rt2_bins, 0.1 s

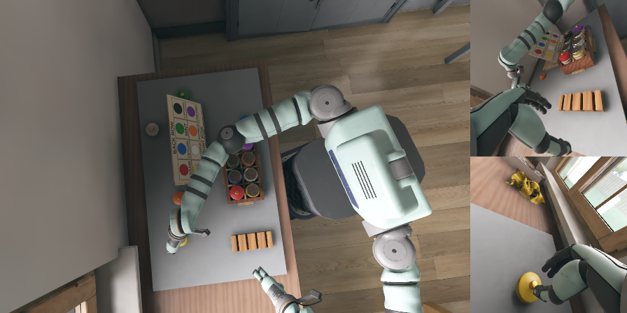R 713 -2 70, 0 0 -100, 84 55 0, 24, tips 13 21 104, 18 57 105, 3 57 105. L 469 202 165, 0 0 -100, -50 87 0, 59, tips 13 -3 105, 18 -75 105, 3 -75 105. Base. Camera 469 -70 1105, -5 -13 -99, -93 38 0

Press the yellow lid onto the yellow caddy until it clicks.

0 128 128 123 128 128 128 179 128 128 128 128 128 128 128 128 128 128 128 128 128 128 128 67 128 128 128 128 128 128 128 128 128 128 128 128
